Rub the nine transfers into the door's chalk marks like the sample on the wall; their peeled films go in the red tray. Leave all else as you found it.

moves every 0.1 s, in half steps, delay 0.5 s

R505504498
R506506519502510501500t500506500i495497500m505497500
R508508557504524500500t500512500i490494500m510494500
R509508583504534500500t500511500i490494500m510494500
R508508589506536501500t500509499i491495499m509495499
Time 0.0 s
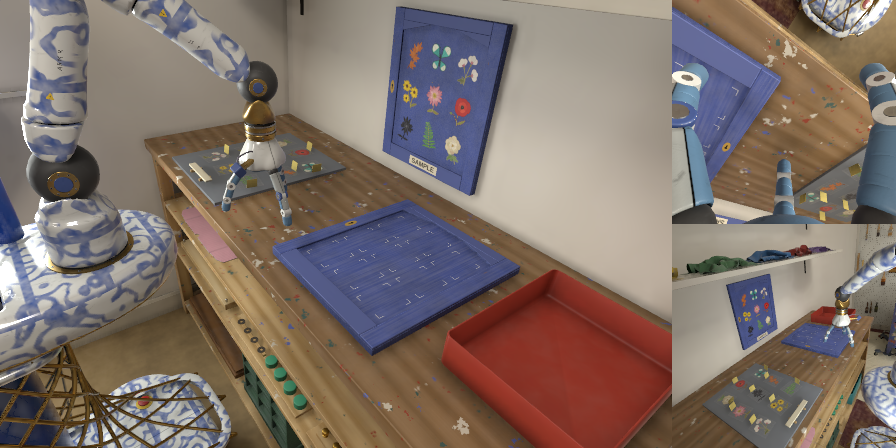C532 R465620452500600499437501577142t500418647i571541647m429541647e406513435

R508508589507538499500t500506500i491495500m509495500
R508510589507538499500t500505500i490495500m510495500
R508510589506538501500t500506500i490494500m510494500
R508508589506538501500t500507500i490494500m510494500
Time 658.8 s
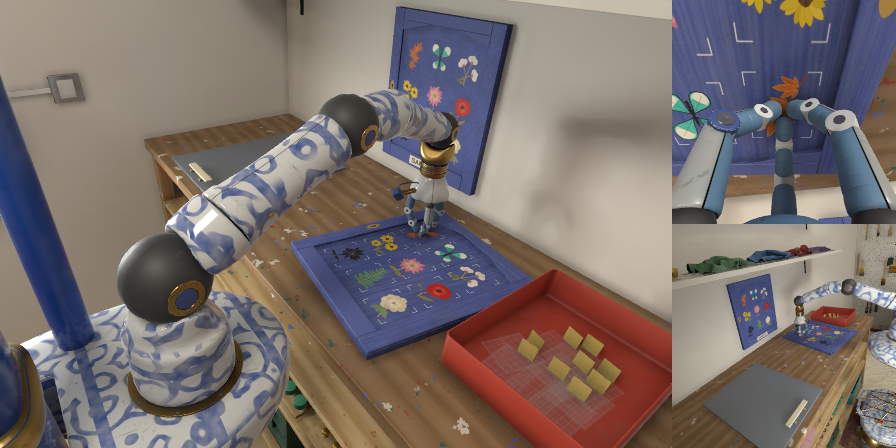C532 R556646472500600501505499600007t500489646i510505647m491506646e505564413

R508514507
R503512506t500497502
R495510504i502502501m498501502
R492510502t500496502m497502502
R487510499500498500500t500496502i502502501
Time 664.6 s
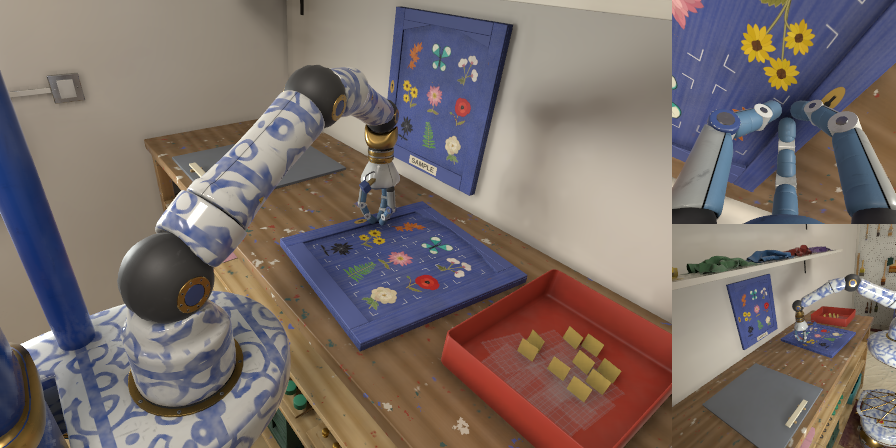C532 R531641480507599489445513583015t500488647i513514649m492513647e492553417

R508504477504514500500i499499499
R518506455506526501500
R523506442506530501500
R523508442505532503500e503462465
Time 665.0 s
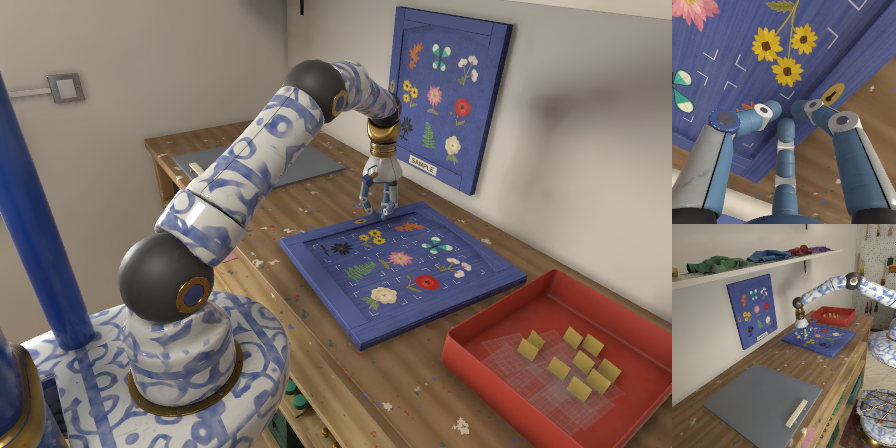C532 R532639479507599489446512583009t500488647i511507648m490507647e492553417

R523508442505532503500
R523508442505532503500
R523508442505532503500
R520506443505532503500
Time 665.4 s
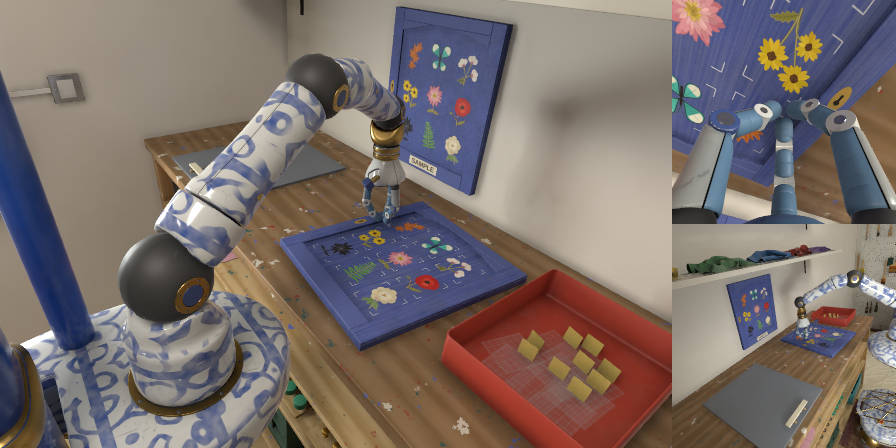C532 R534640473505600492456509589007t500488647i510506647m490506646e494547411

R520506443506532501500
R521506445506530501500
R515504465504518502500
R505504487
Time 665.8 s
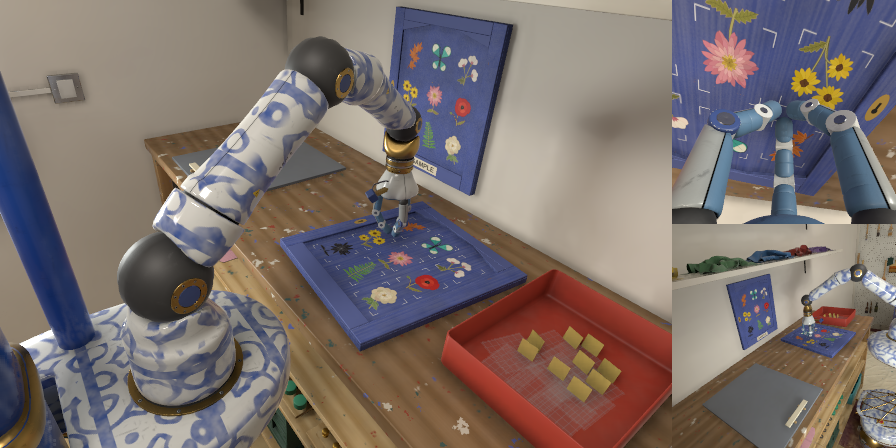C532 R539641461502600496478505597007t500488647i510506646m490506646e495541405

hold
R500502500500500500500
R499502497500502500500
R492504486493508501500
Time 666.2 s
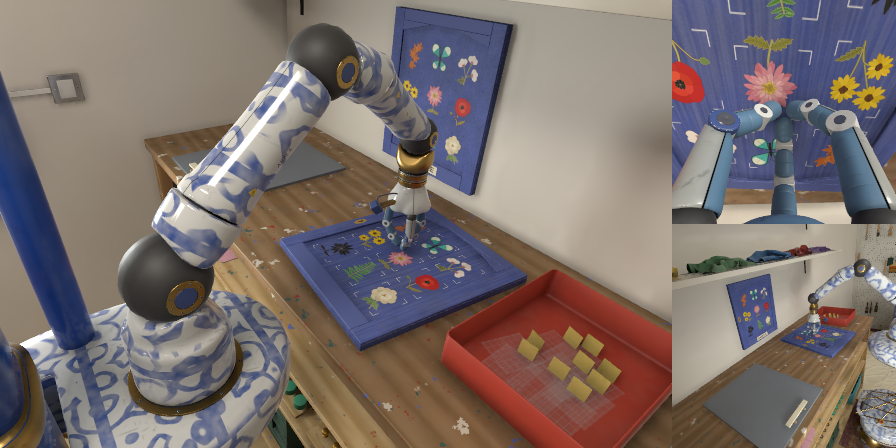C532 R543642449500600500499500600007t500488647i510506646m490506646e496537399

R483504473486514501500
R478506465483518502500
R477506462482518504500
R477506462482520504500
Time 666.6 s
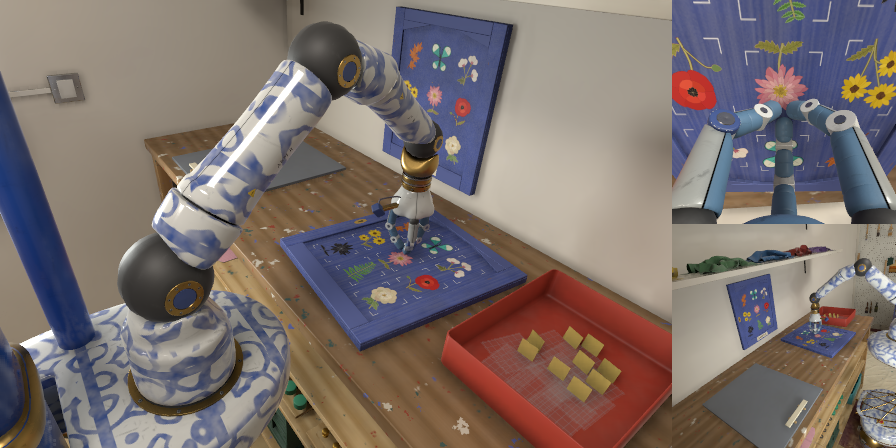C532 R543642449500600500501500600007t500488647i510506646m490506646e496537398

R477506462482520504500
R477506462482518504500
R480508466483516502500
R486510476487512502500
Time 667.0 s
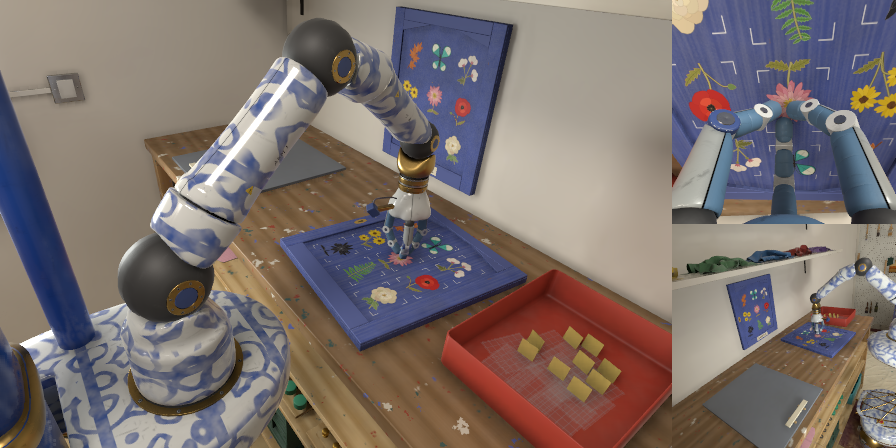C532 R539643442498599490512511599007t500488647i510506646m490506646e494536400

R493514487493508501500
R498516495
R498518499
R499512502
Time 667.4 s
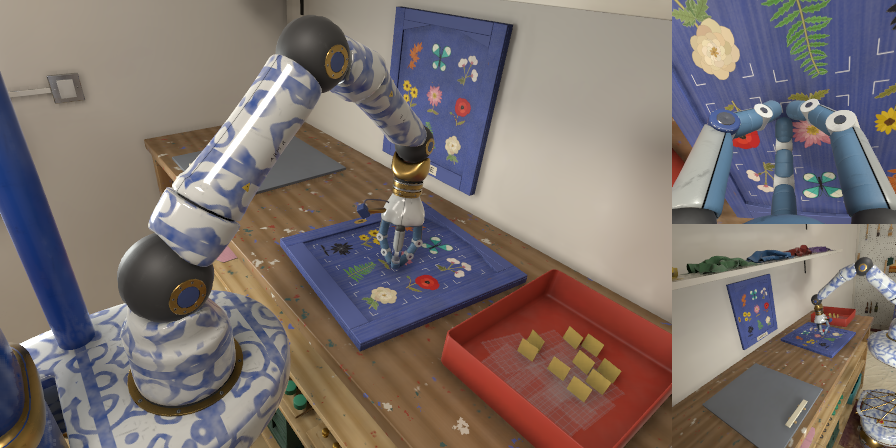C532 R534643434494597478525523594007t500488647i510506646m490506646e492536401

R502510501
R504510502i501502502m499502502
R505510503m499503502
R504510505i501504502m499504502
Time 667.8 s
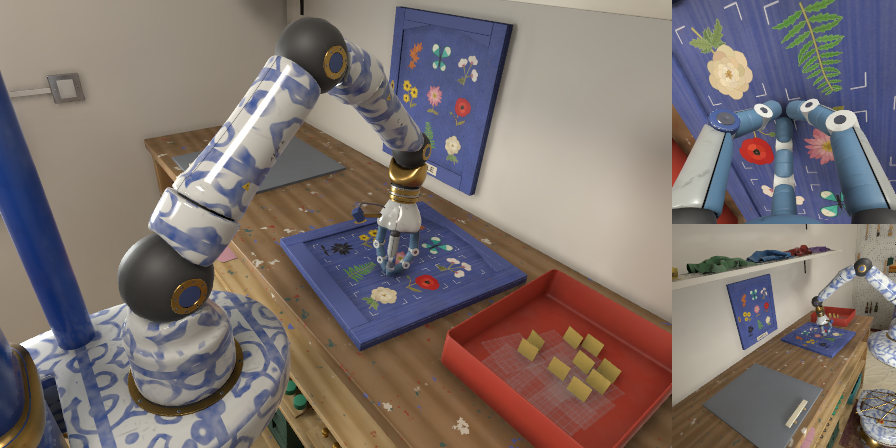C532 R533645432493597475528526592006t500488647i509505646m490505646e492537402

R505510503i501505502m498505502
R505508503i501506503m497506503
R506508506i501507503m497507503
R506510506i501508503m496507503
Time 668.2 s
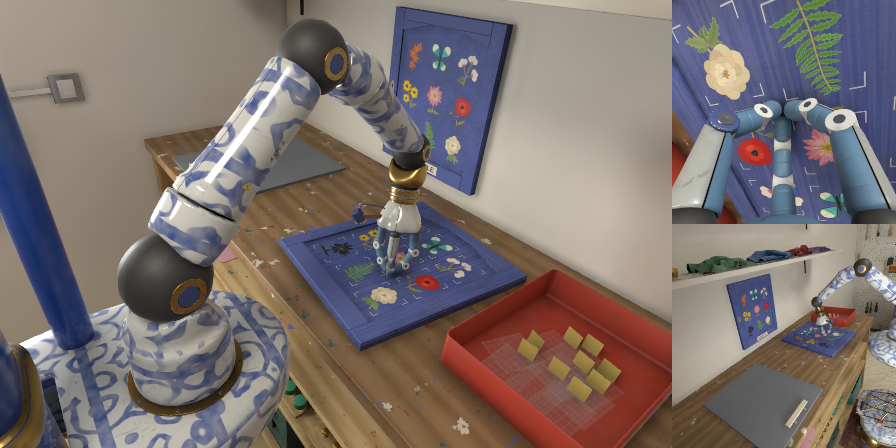C532 R534646433493597475528526592005t500488647i509503645m491503645e492537403

R506510506i501509503
R506510506i501510503m495507504
R508510507i501511503m494507504
R508510507i501511503m494508504
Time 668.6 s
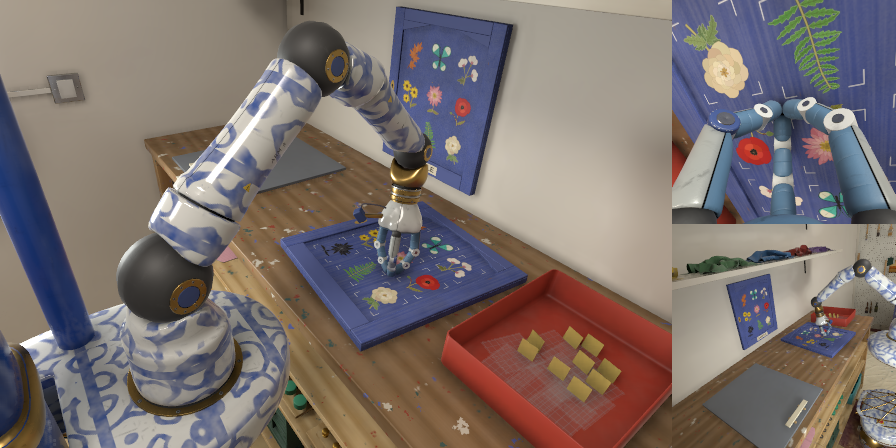C532 R534646433492597475528526592004t500488647i510502646m492503645e493538403

R506510506i502511503
R506510506i503512503m493508504
R506510506
R505500503i504511503m492508504
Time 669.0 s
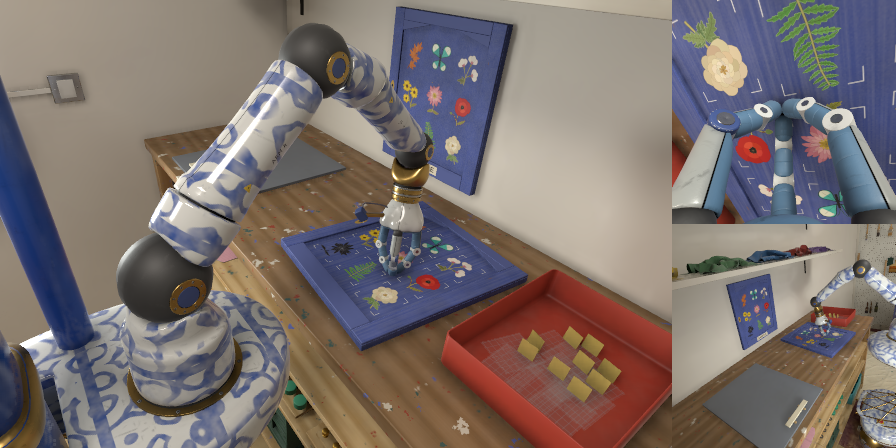C532 R535645434492597475528526592004t500488647i509502646m492504645e493539403

R503492504503498499500
R507488515510490499500i504507502m493506503
R513490530517480498500i502500501m497501501
R519494540523474496500i499493499m503495498
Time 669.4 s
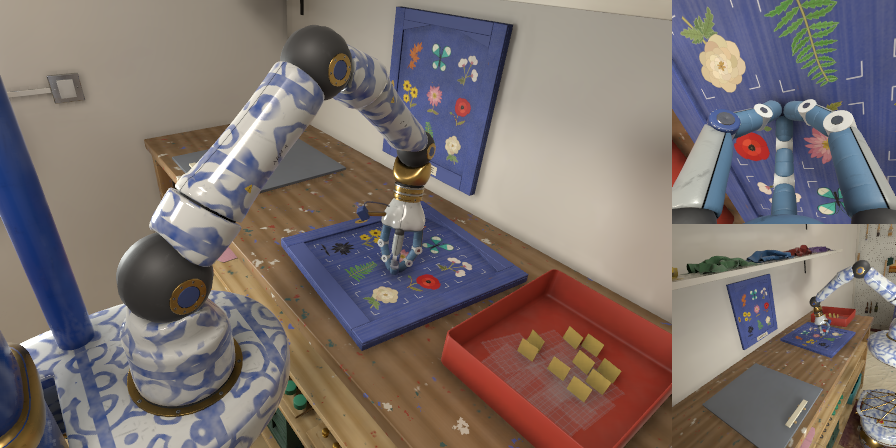C532 R536645435493597475528526592004t500488647i508505646m492505646e494539404

R520496543525472496500i498492498m505494497
R520496543525474496500
R519496540525476496500i499497499m503497499
R512500525515484497500
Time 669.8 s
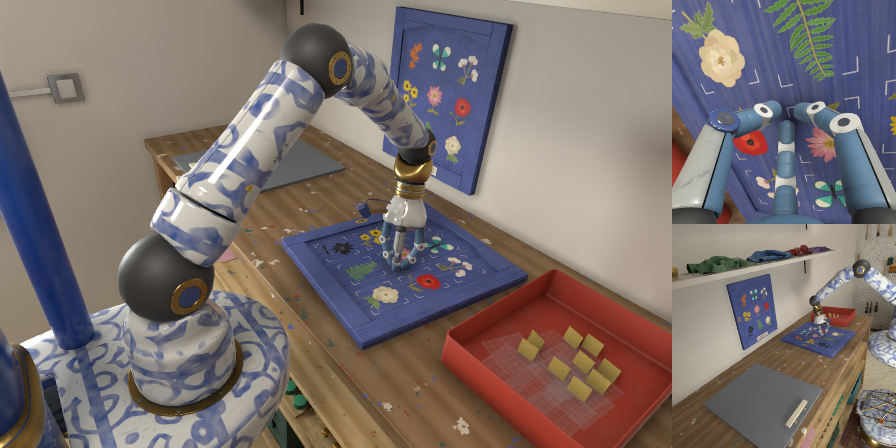C532 R537643437494598479524522595017t500488647i512515649m485512649e494538402

hold
hold
R500502500
R502502501503498499500
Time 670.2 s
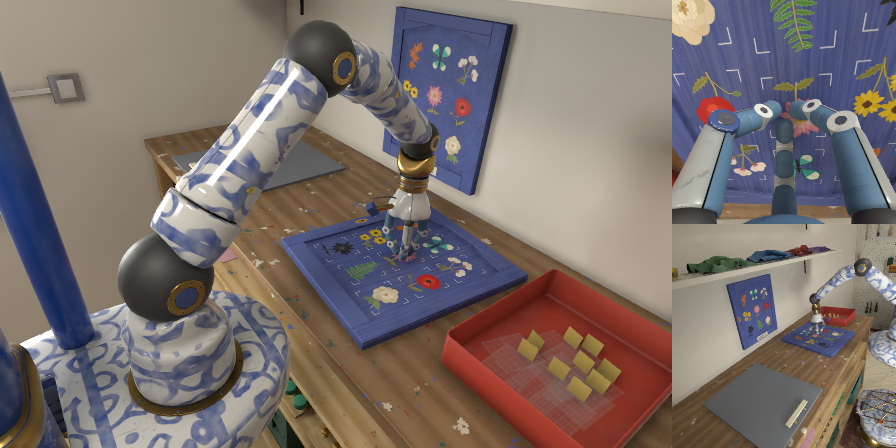C532 R541642446499600495505505600009t500488647i510507647m489507647e496537399

R500504509504484497500
R500504516506470497500
R502504522507464495500
R503504520508462493500
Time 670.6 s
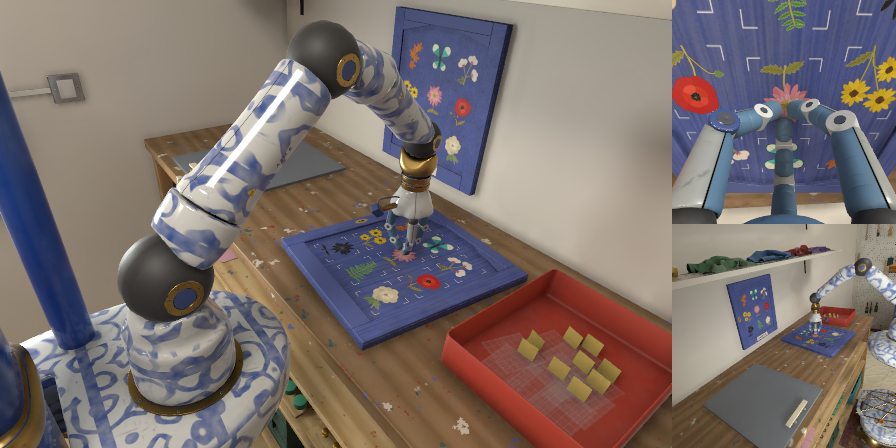C532 R542642449500600500500500600008t500488647i510506647m490506647e496537398

R503504520508462493500
R502502522507462495500
R502502522507462495500
R503504520510462494500
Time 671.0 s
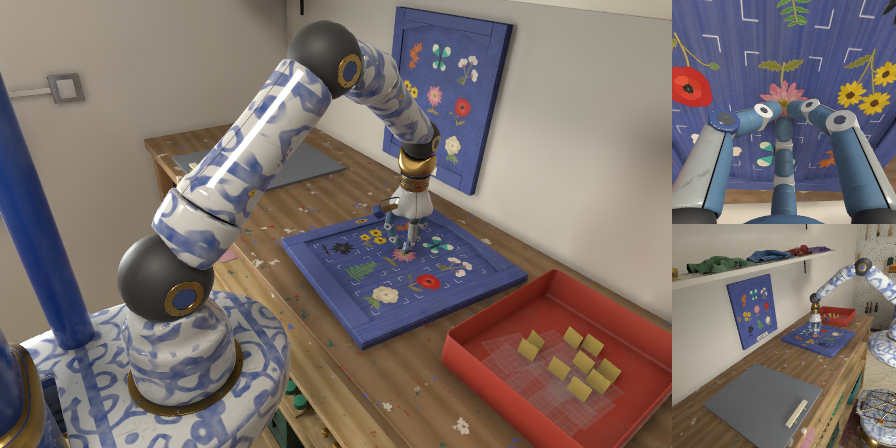C532 R543642451502600503486497599007t500488647i510506647m490506647e497537397

R501504519510462494500
R503504520508462493500
R502504522508462493500
R503504520507464495500
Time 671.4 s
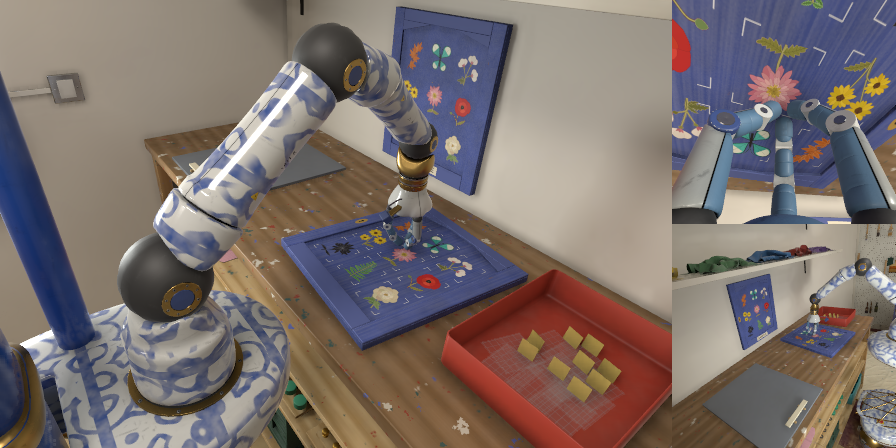C532 R543643456504600509459493591007t500488647i510506647m490506647e499538396

R501508514506472497500
R502514508504482497500
R500516504
R499516502
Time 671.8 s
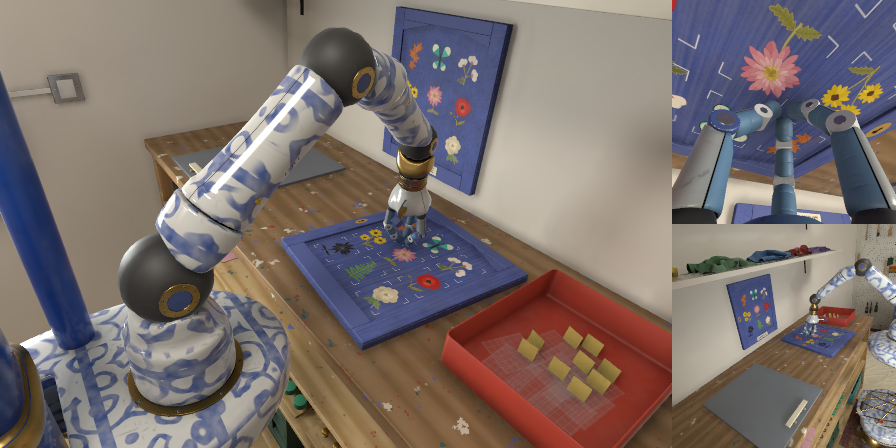C532 R544643461504598517433490573007t500488647i510506647m490506647e502539394

R499512497
R500508496
R501508494
R499506493i501499500
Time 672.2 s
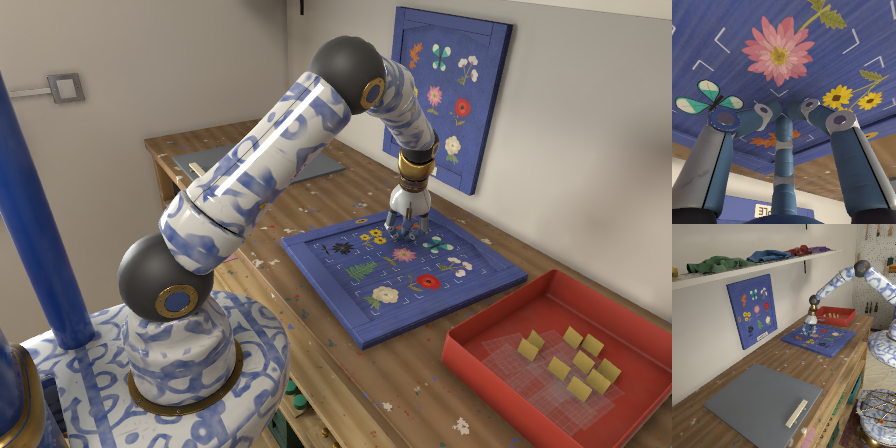C532 R544645463503598520423490562007t500488647i510506647m490506647e504541393

R500506491t500498501i501498500
R502506492i502498500
R502506492
R501506494t500496502i502499501
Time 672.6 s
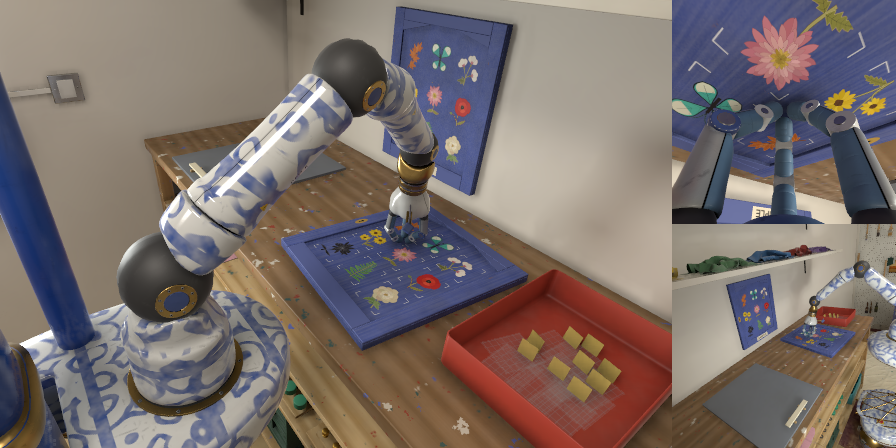C532 R544646463504598520423490562006t500490646i509507647m490506647e505541393

R501506494
R501506494t500495502i502500501
R500506491i503500501
R499504493t500495502
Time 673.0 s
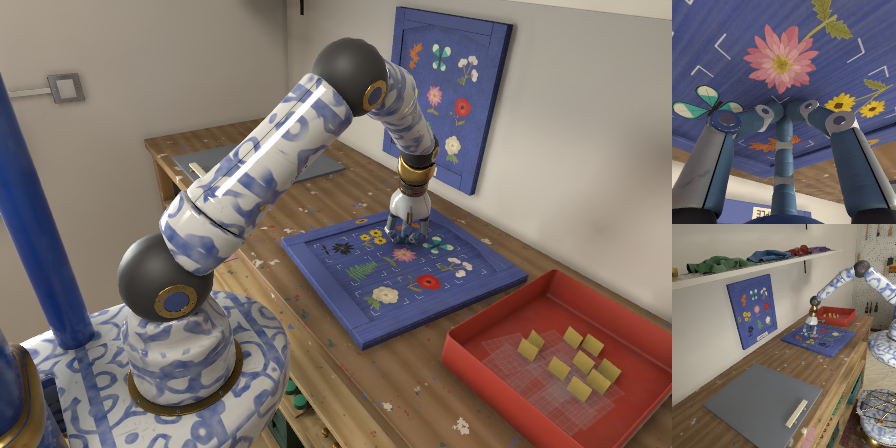C532 R544646461503598520422490562005t500491646i509505646m490506647e505541392

R500496496t500495502i503501501
R501488498500504500500t500495502
R500486496498514504500t500498501i500501501
R499490490495526504500t500502500i499500500
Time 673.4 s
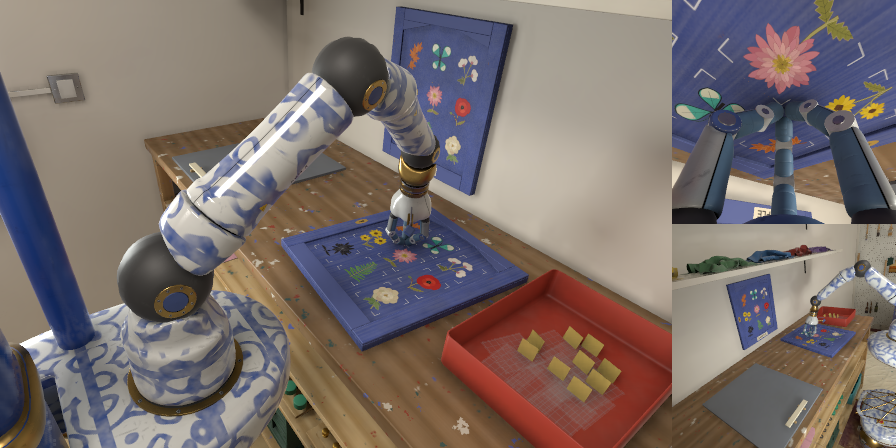C532 R544646460503598520423490562005t500490646i509505646m490506647e505540392

R498496487493532505500t500503499
R498500487493534505500t500503499
R498502487493536505500
R499502486493536505500
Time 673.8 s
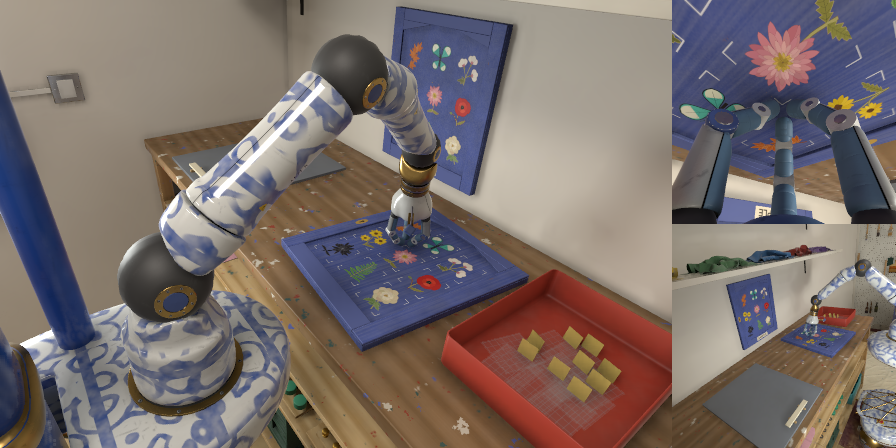C532 R545644460504598520424490564010t500485648i512505647m490506647e504539391

R497500485493534505500
R499500486492534507500
R498502487492534507500
R499502486493534505500
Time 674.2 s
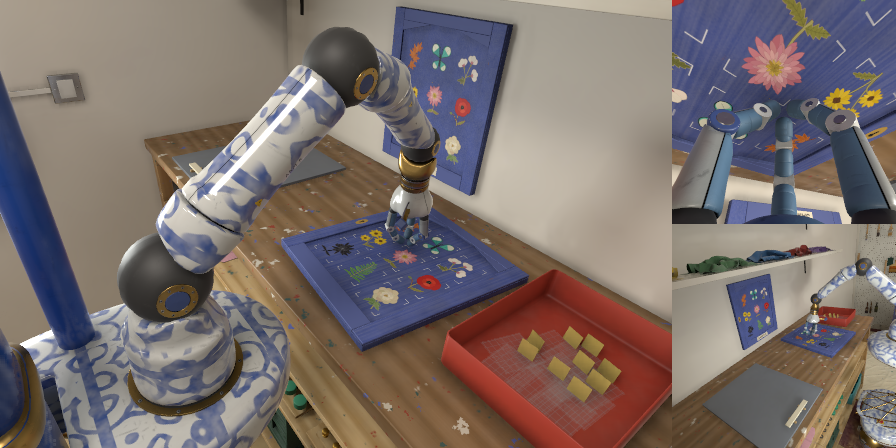C532 R544643457504599515441490580008t500488647i511505647m490506647e500537393

R499500486493534505500
R499500486493534505500
R499502486493534505500
R498502487493532505500
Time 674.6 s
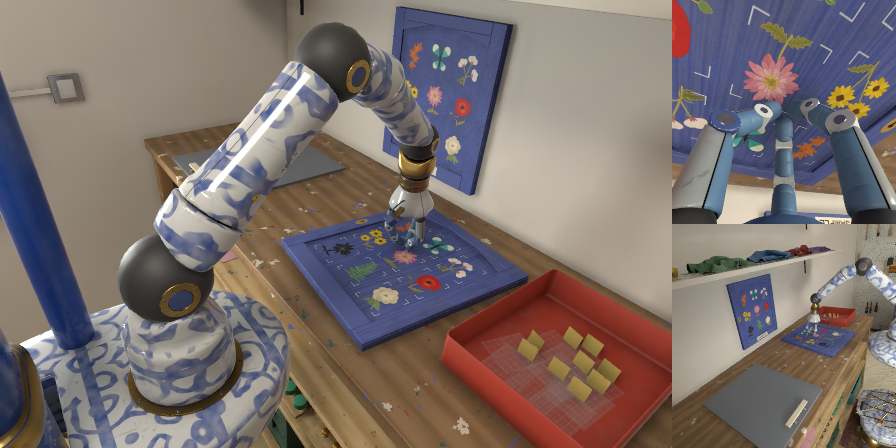C532 R544642454503600509464493593007t500488647i511505647m490506647e499537396

R500502491495520504500
R499502497
hold
hold
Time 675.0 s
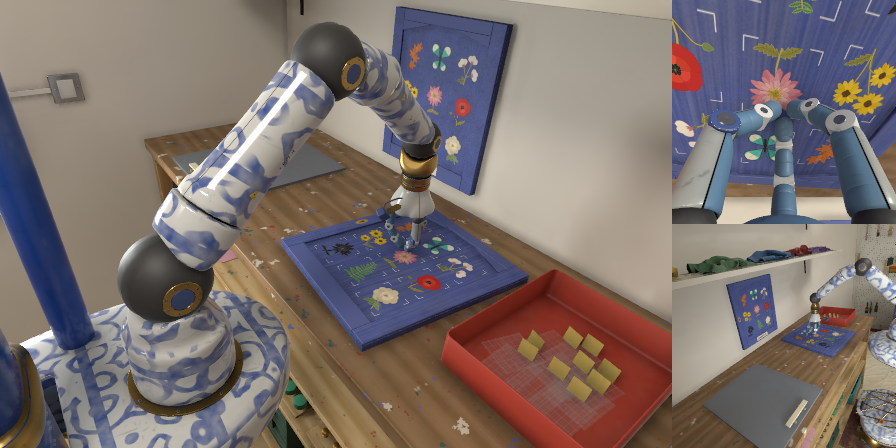C532 R543642451501600503488497599007t500488647i511505647m490506647e497537397

R492512493
R485522485
R486522488
R496518495
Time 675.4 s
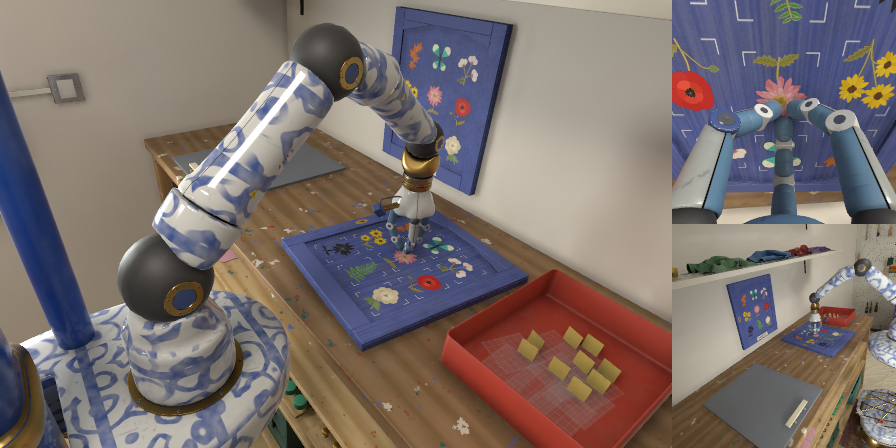C532 R543642449499600500500500600007t500488647i511505647m490506647e497538398

R498514499
R500514500i499500500
R500516500500502500500
R500518500
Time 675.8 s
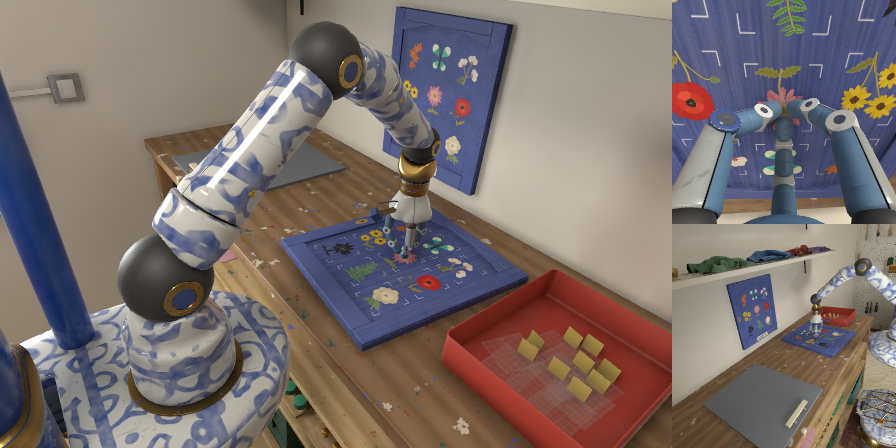C532 R541645447500600500500500600007t500488647i511505647m490506647e497537398

R502518501
R504518502i499501500
R507518504m499500500
R509516505
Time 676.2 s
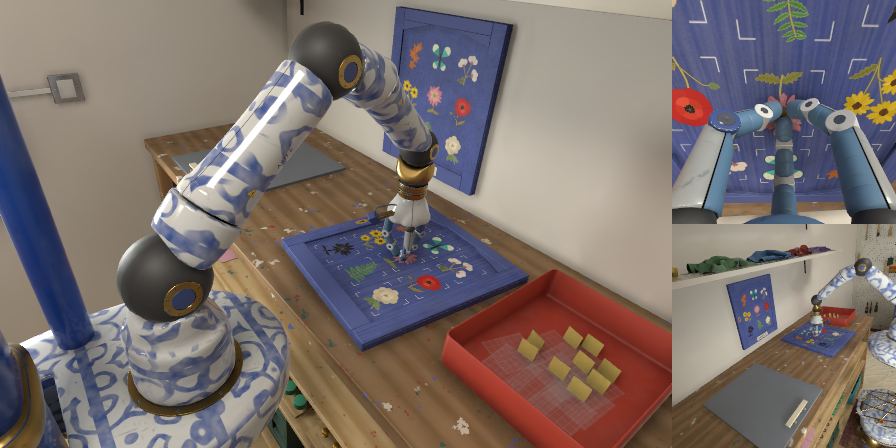C532 R541646447500600501500499600007t500489646i511505647m490506647e497537398

R508514507t500497502
R505512507
R497510505t500496502i501502501m497502501
R492510502
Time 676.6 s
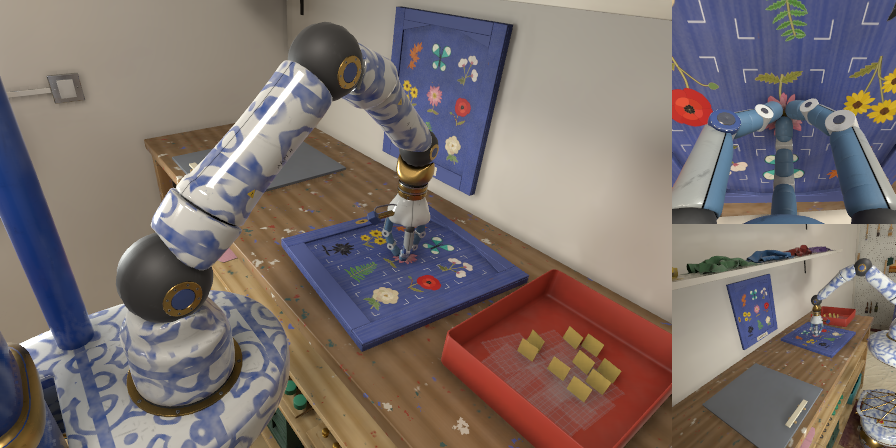C532 R542646448500600500501500600003t500491646i509505646m492505646e497538398

R488510498i502502501m498502501
R488510493t500495502
R487510491m499501501
R488510489t500495502
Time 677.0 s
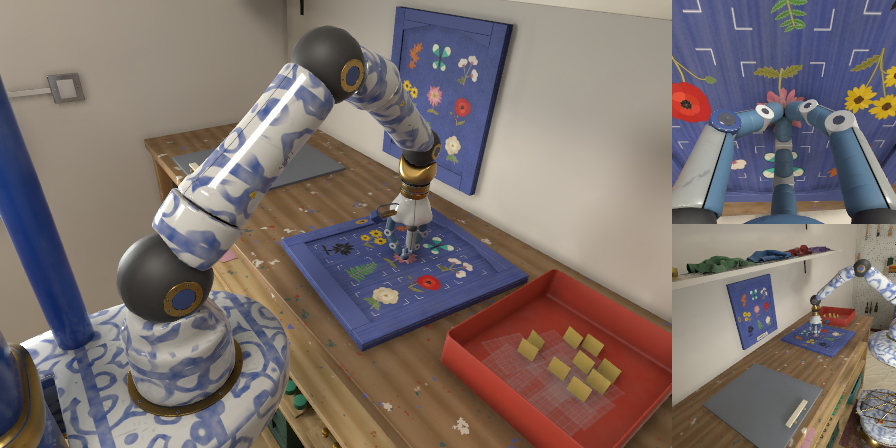C532 R542646449500600500501500600005t500491646i509505646m490505646e497539399

R492510489t500495502i503500501m500500501
R497512489
R504512493
R508512498t500496502m500499501
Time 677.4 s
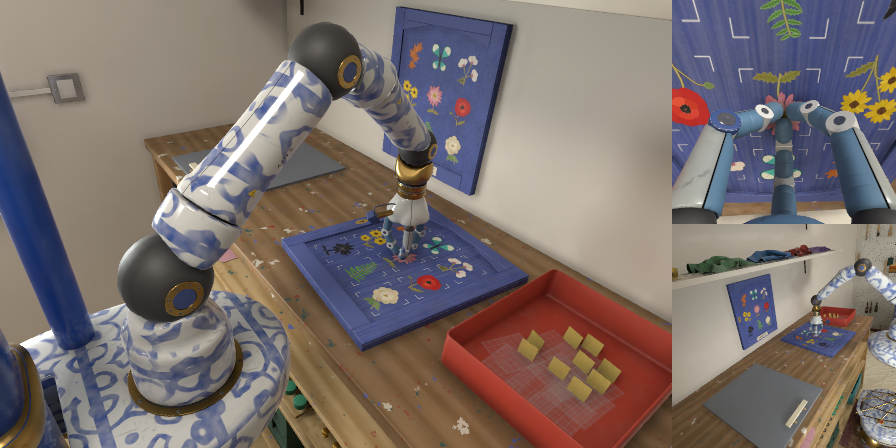C532 R540646448500600501501499600007t500490646i509507646m489507646e496537398

R510512503i501500501
R509512505
R504510505
R503508504m498501501
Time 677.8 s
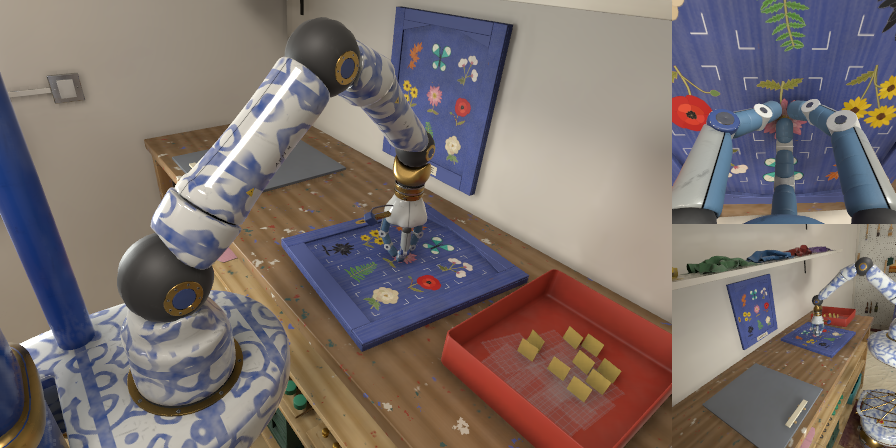C532 R540646446500600501500499600008t500489646i510506647m490506646e496536397

R503502504t500497502i500501501
R503496504
R511486506i499500500
R516480509t500501500i499500499m500500499
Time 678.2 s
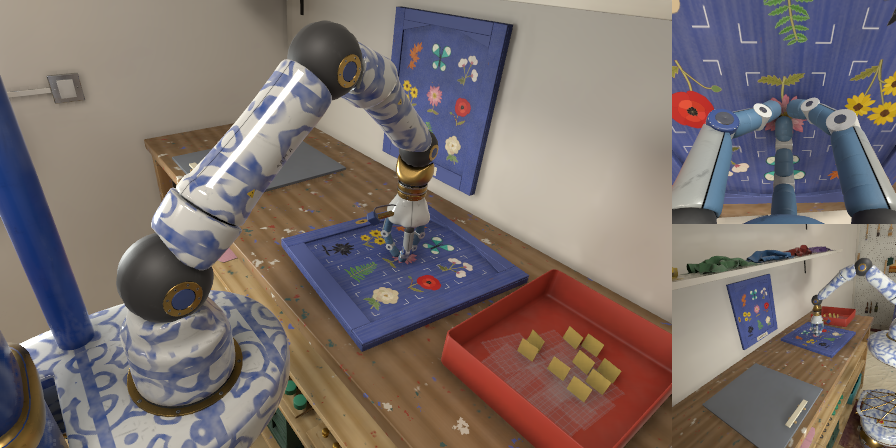C532 R541646447500600500501500600007t500488647i511505647m491505647e497537398

R512488507t500503498m501500499
Rt500503498i499500499
hold
Rt500501500
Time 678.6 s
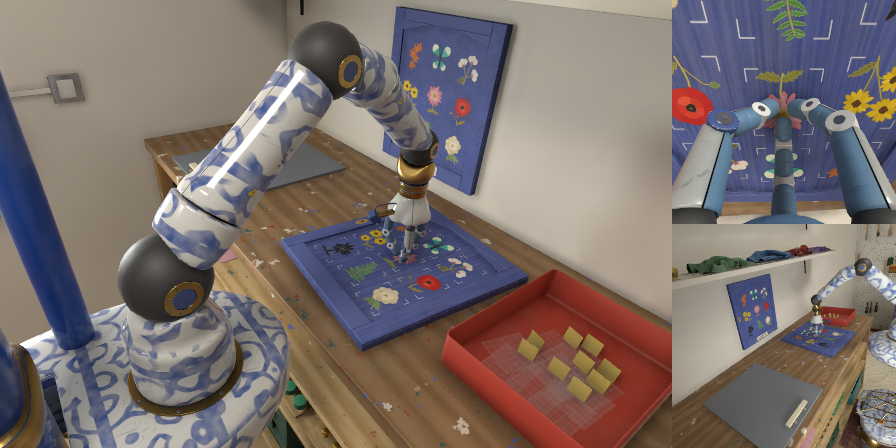C532 R542643448500600500501500600011t500485649i511506648m489506647e497537398

R505502498
R532502492
R559502484
R575504480
R577502481
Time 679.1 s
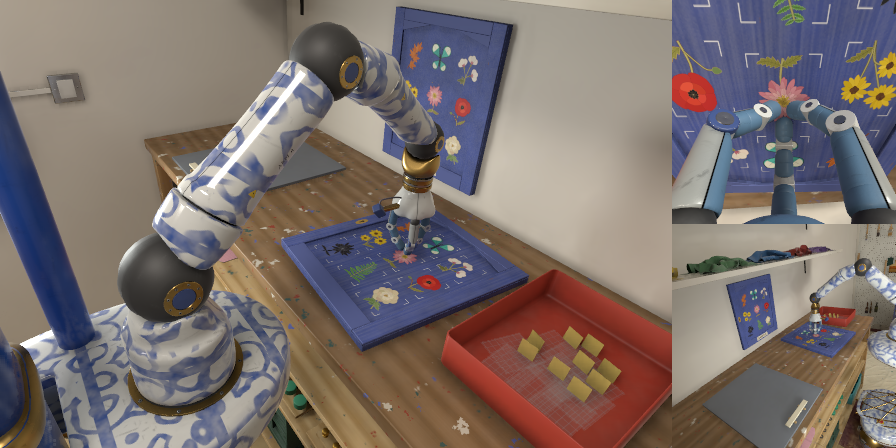C532 R543642448500600500501500600007t500488647i510506647m490506647e497537398

R577502481
R578504479
R578504479
R570504481
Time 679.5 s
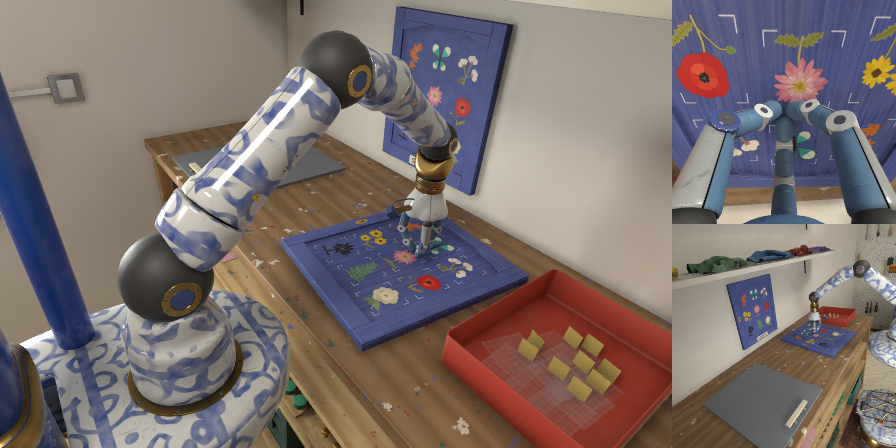C532 R555642445499600500501500600007t500488647i510506647m490506647e502541397

R543502487
R516502495
hold
hold
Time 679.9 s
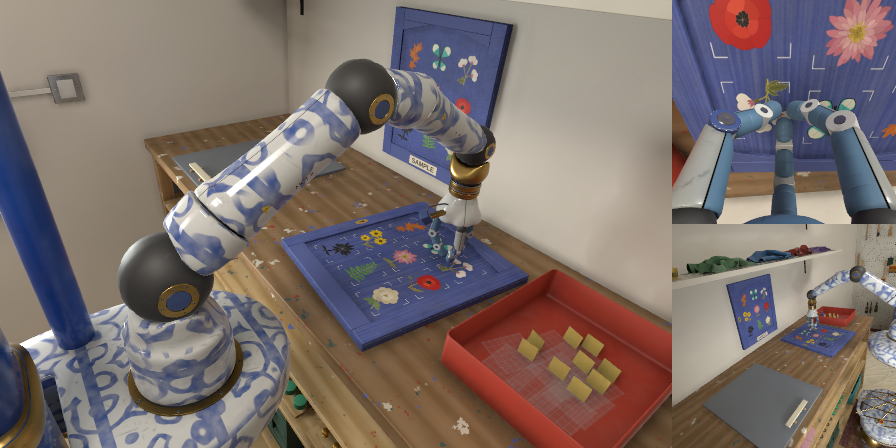C532 R569642442499600500500500600007t500488647i510506647m490506647e510550396

R483504502503492506500
R466504504506484515500
R460504503508480518500
R459504505508480518500
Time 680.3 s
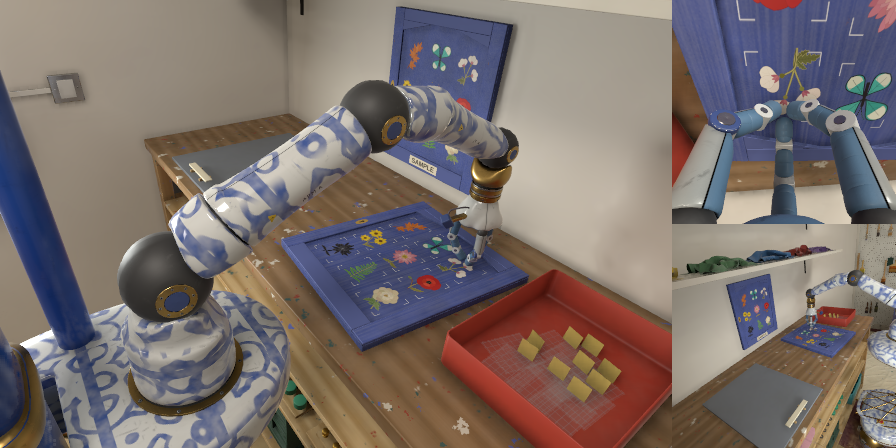C532 R575642440499600500500500600007t500488647i510506647m490506647e513554395

R457504504507482520500
R457504504507482520500
R460506503507480520500
R461506504508482518500
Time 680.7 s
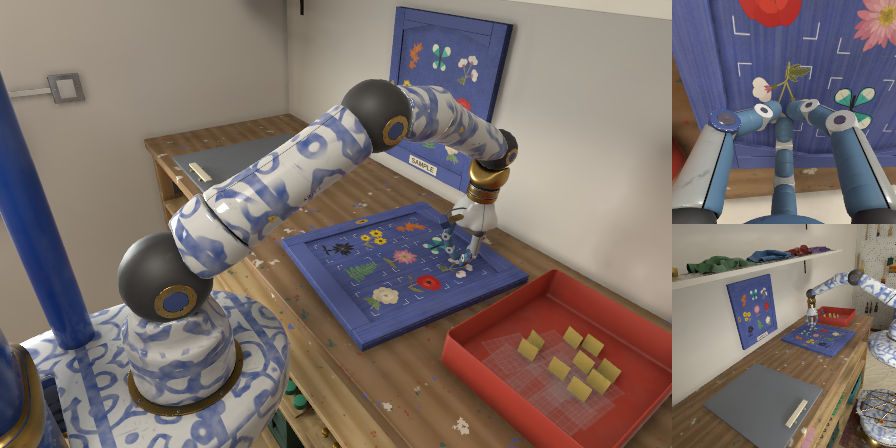C532 R569643441491600503492496600007t500488647i510506647m490506647e514553393

R471510503506488515500
R486514501502494508500
R496516500
R498516499502498501500
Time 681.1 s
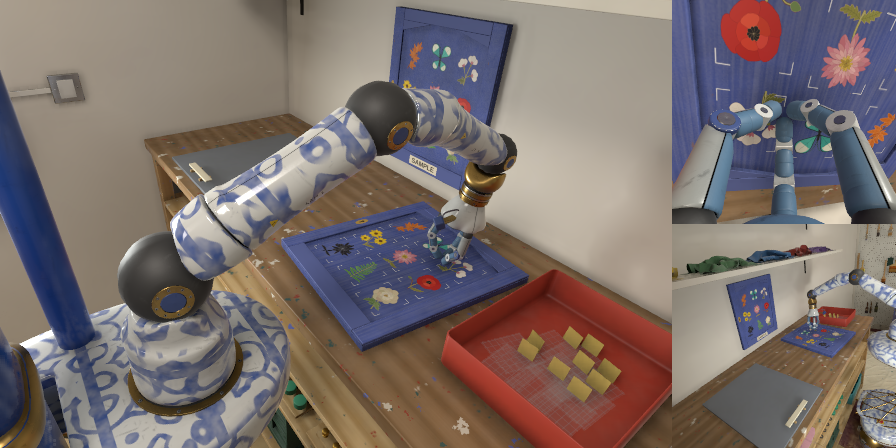C532 R560643442477597506479489597007t500488647i510506647m490506647e515554391

R501512498
R503510499
R504508500
R507508499t500497501
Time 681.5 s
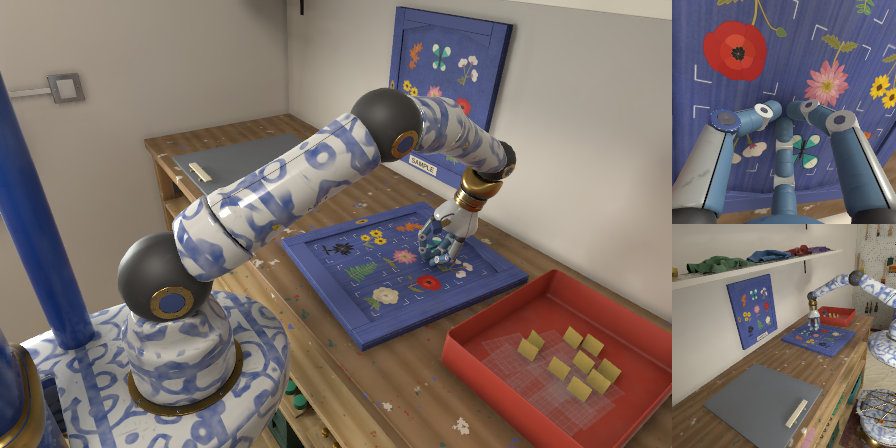C532 R556645442470595507474485595007t500488647i510506647m490506647e517555390

R508508498
R506508497t500495502m498499501
R506506497
R506506497t500494503m497498501
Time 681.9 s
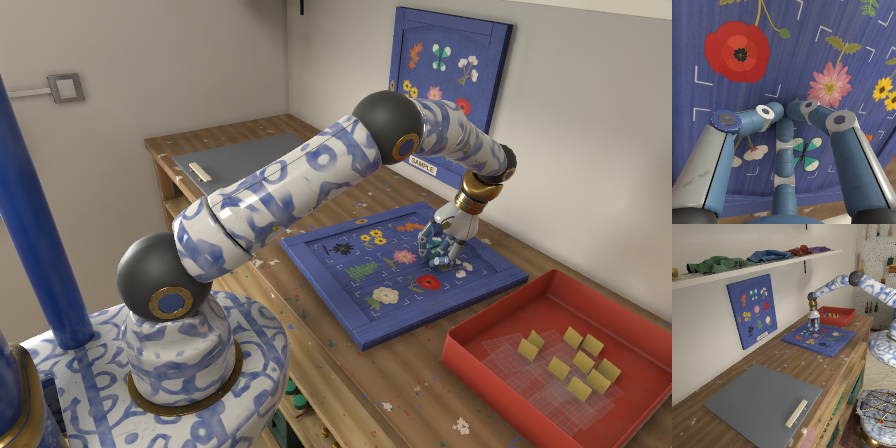C532 R557646442470595507474484595005t500491646i510506647m491506646e517556390

R509506496t500493503m496498501
R509508496
R508508498t500493503m496499501
R506506497t500493503
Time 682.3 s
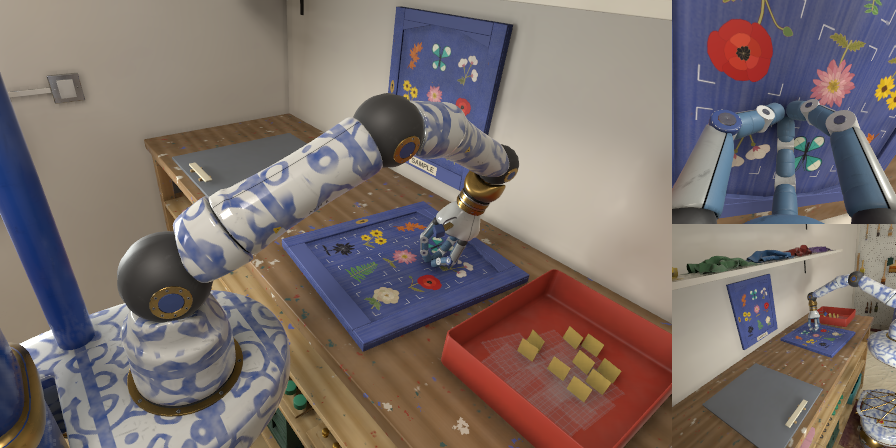C532 R558646442470595508474484595004t500491645i510506647m492507646e518557390

R504496497498502499500t500492504m496500502
R504486497497504496500
R516486500495512488500m500501500
R535490499493520480500t500502499m502501499
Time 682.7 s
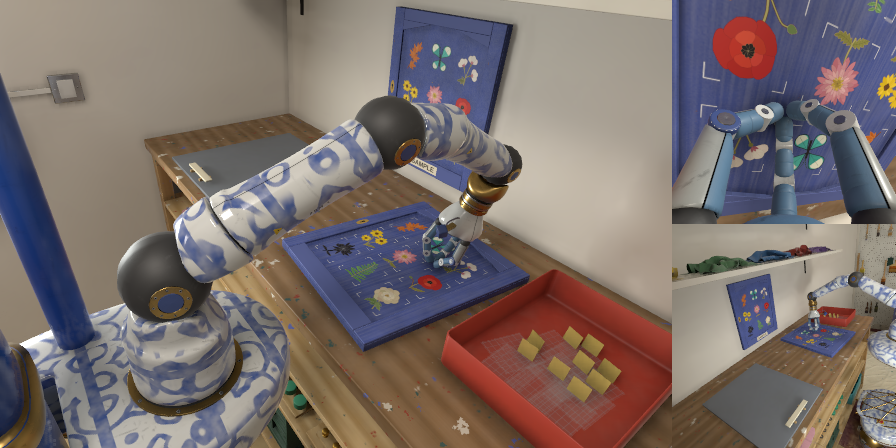C532 R559646441470595508474484595005t500490645i510506647m491505646e518558390

R547496498490524476500t500505498
R548498496489526474500t500505498
R547498498488526473500
R544498499489524474500
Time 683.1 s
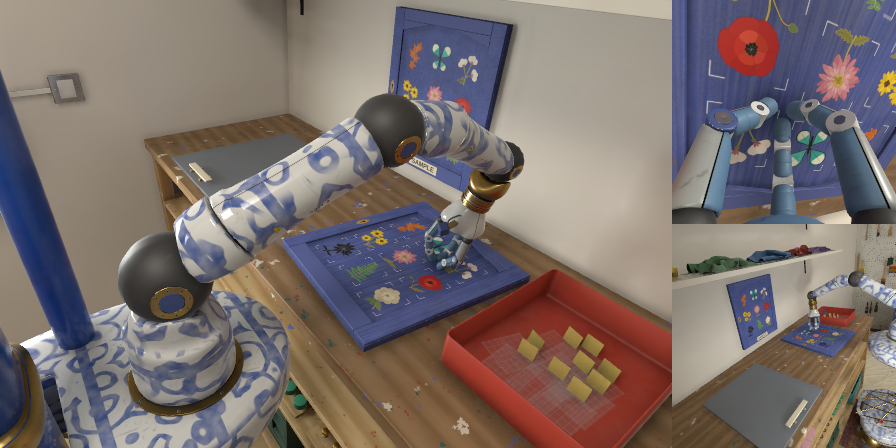C532 R562643441475597507479488597012t500483649i510506647m488505647e517556390

R528500499493516483500
R510502499
hold
hold
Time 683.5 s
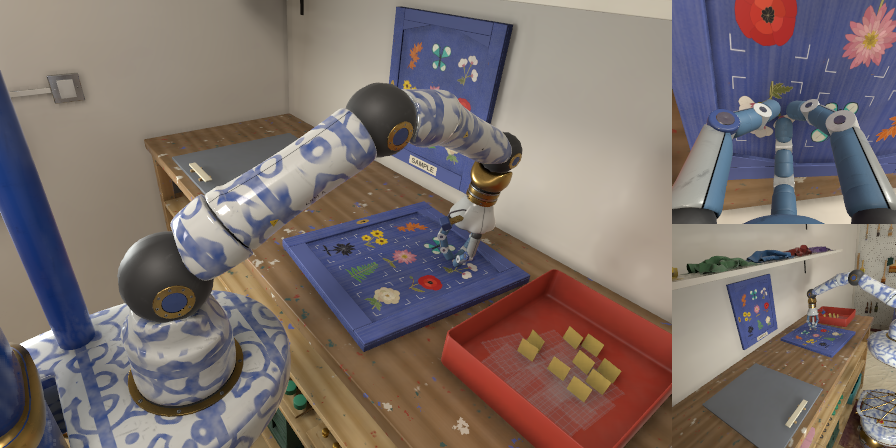C532 R571642440492600503493497600008t500488647i510506647m490506647e514554393

R501504507505484496500
R499504513508470493500
R500502516511462492500
R499502518511462492500
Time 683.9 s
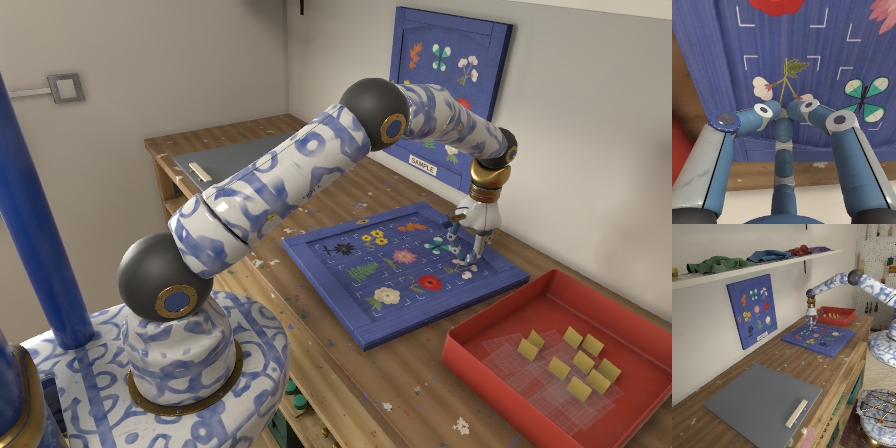C532 R575642440500600500500500600008t500488647i510506647m490506647e513553395

R499504518511462492500
R499504518511462492500
R500504516511462492500
R502502517511464492500
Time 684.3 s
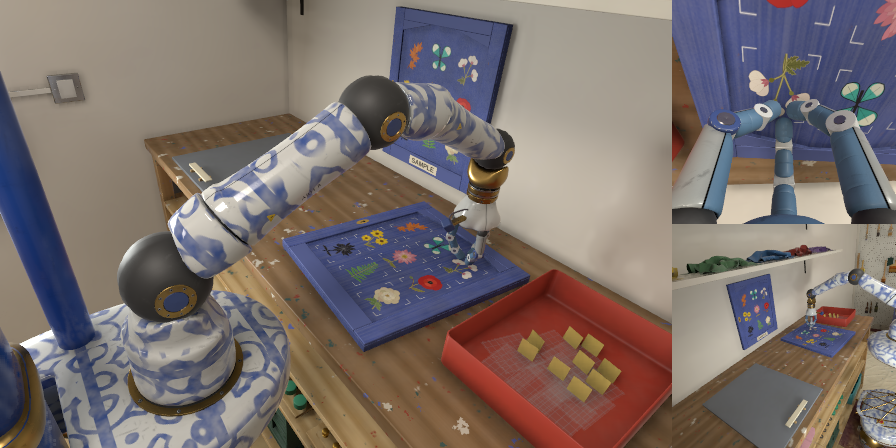C532 R575642443503600506479495598008t500488647i510506647m490506647e513552393

R501502519511464492500
R500504516509462491500
R500504516509462491500
R502504517511464492500
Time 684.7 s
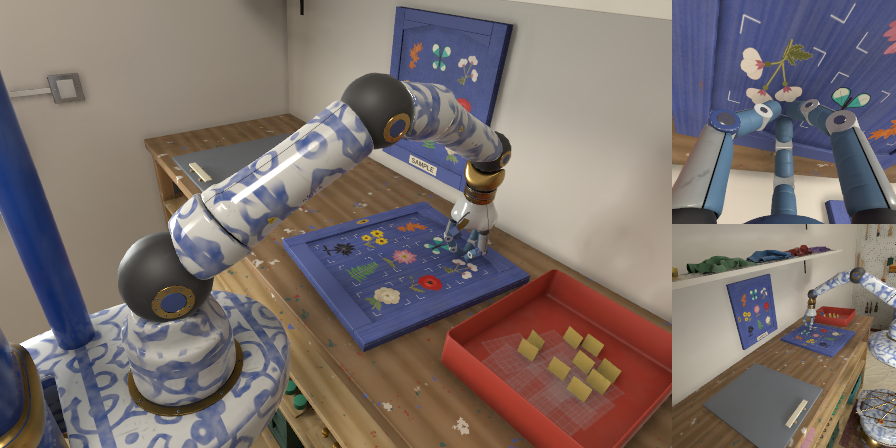C532 R575643447505599515453489588008t500488647i510506647m490506647e514550390

R501508514509472496500
R501512507506482497500
R500516504504490497500
R500516500
